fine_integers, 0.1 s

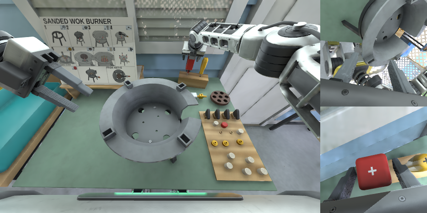R 727 -181 174, 57 -13 -81, -22 -97 0, 70. L 289 198 303, -16 -65 -74, 22 -76 61, 58. Base. Head 0 52. Camera 116 0 496, 61 0 -79, 0 -100 0
72740,-18099,17367,29102,-3300,9384,6989,28885,19802,30305,24236,2016,-2952,5813,0,0,0,4,9082

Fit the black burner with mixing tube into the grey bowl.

70618,-17668,20392,29112,-3294,9376,6989,28835,19783,30345,24238,2012,-2944,5813,-19,0,3,24,9063
